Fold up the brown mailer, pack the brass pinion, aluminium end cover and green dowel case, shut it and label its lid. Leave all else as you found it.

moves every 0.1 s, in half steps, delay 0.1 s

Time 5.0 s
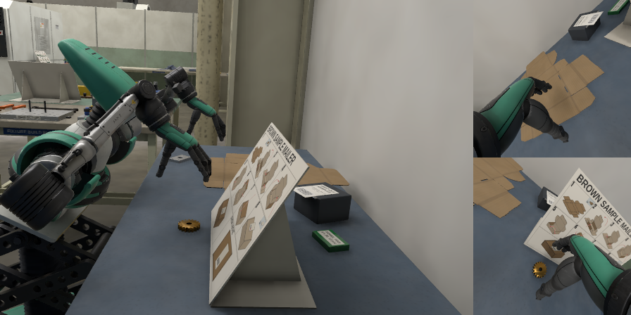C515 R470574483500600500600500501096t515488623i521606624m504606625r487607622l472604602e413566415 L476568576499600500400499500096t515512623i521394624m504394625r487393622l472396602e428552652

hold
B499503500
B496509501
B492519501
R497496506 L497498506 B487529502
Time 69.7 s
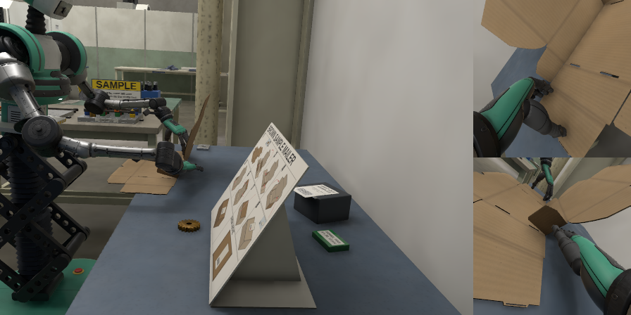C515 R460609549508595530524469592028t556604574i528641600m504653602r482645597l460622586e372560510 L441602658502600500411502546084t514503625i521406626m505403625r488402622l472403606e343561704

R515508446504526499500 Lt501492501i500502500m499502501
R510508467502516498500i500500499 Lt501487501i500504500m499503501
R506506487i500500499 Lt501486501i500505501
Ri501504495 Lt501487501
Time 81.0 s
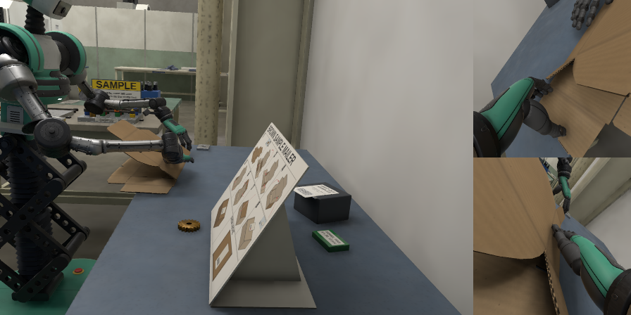C515 R450610580499596527507473596027t557604572i526640601m504653602r482645597l460622586e375563519 L441602658501600500411501546084t514503624i521404625m504402624r488402622l472403606e343561704

Rt497494511
Rt497495510
hold
Rt496494511
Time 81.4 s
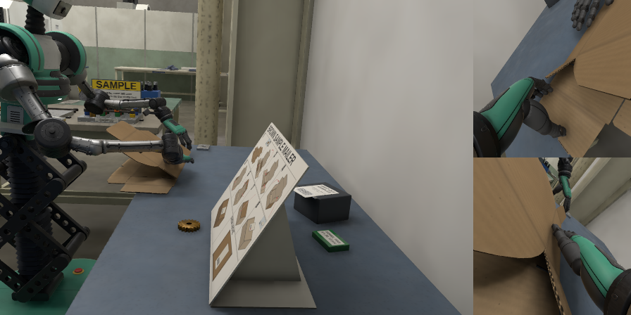C515 R451610580500596527507473596028t558604572i526641601m504653602r482645597l460622586e375563519 L441602658501600500411501546084t514503624i521404625m504402624r488402622l472403606e343561704

Rt496495510i500499500
Rt495495510i501503496
Rt495495511
Rt494495511
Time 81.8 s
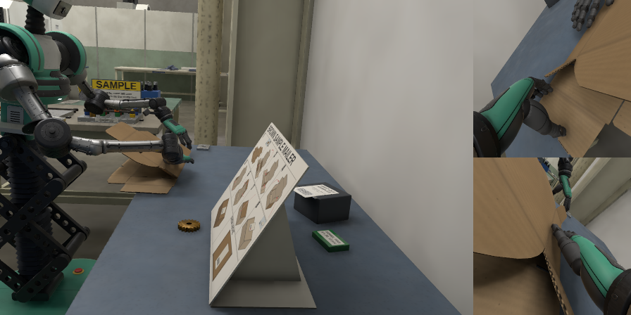C515 R450610580500596527507473596027t558604572i526639602m504653602r482645597l460622586e375563519 L441602658501600500411501546084t514503624i521404625m504403624r488402622l472403606e343561704

Rt493495511
Rt493496510i500499500
Rt493496510i500503496
Rt492496510
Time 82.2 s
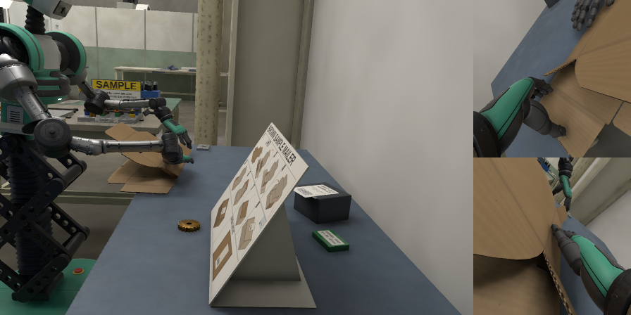C515 R450610580500596527507474596028t558604573i526639602m504653602r482645597l460622586e375563519 L441602658501600500411501546084t514503624i521404625m504403624r488402622l472403606e343561704

hold
Rt491496510
hold
Ri500499500
